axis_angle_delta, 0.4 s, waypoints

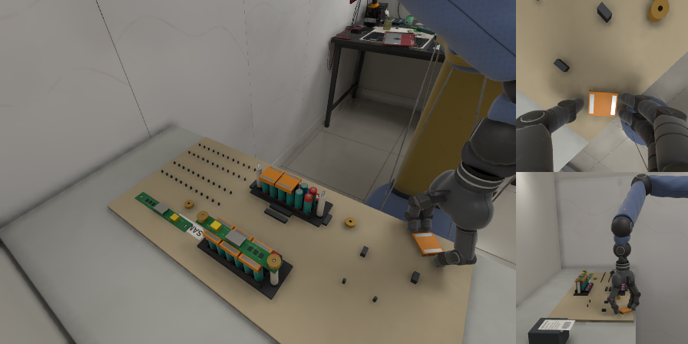R 717 -153 34, 0 -1 -100, -86 -52 1, 60, tips 0 -42 177, 15 41 178, -15 41 178. Base. Camera 1147 -312 529, -64 -37 -67, -46 88 -5

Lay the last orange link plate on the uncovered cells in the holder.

position: 0.0 0.0 -0.2; rotation: 0.10 0.59 -0.80 0.6; gripper: 5.3; thumb: 0.0 0.5 -0.1; index: 0.0 -0.4 -0.1; middle: 0.0 -0.4 -0.1
base: 0.0 0.0 0.0
